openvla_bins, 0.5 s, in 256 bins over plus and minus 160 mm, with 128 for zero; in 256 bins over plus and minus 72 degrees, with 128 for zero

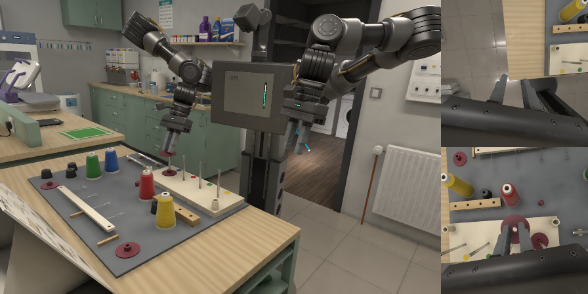R -187 7 1000, -29 96 -6, -81 -21 54, 17. L 187 1 721, -22 96 19, -50 -28 82, 30. Base. Camera 476, 4 -95 -30

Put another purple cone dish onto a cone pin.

186 128 130 128 139 132 1 128 128 128 128 128 128 70 128 128 128
